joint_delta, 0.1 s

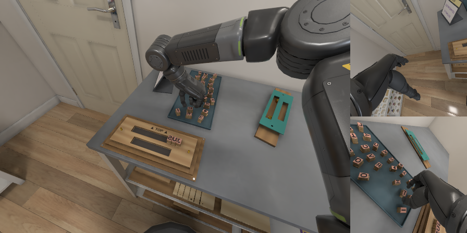R joints 132 11 -129 78 111 -102 155, 557 -168 44, 0 0 -100, -25 -97 0, 17, tips 16 24 124, 15 69 126, 6 43 74, -10 41 66, -21 39 59. L joints 25 113 33 118 111 -85 38, 385 334 276, 0 0 -100, -100 0 0, 96, tips 15 12 123, 21 -106 124, 4 -106 125, -13 -107 122, -28 -104 102. Torso joints 136. Base. Head -12 35. Camera 198 -16 405, 64 -17 -75, -20 -98 5

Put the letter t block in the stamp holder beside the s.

R497494486507502519503499t500499500i500500500m500501500r500500500l500500499 L502501501499502498499500 T499 B500500500 E501499
